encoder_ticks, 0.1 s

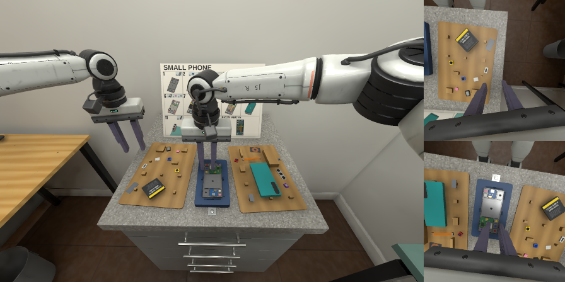R joints 107 4 -109 75 -68 78 -114, 486 14 36, -1 -1 -100, 1 100 -1, 22. L joints 111 40 -112 79 107 -85 47, 541 267 67, 0 0 -100, -19 98 0, 42. Torso joints 310. Base. Head 0 40. Camera 155 0 419, 76 0 -64, 0 -100 0
3269,2098,804,2904,1274,2939,752,22,3307,2499,775,2947,3268,1078,2578,42,310,0,0,2048,2048,2504

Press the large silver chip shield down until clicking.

3259,2095,800,2902,1267,2930,753,22,3305,2498,775,2943,3268,1078,2576,42,310,0,0,2048,2049,2504
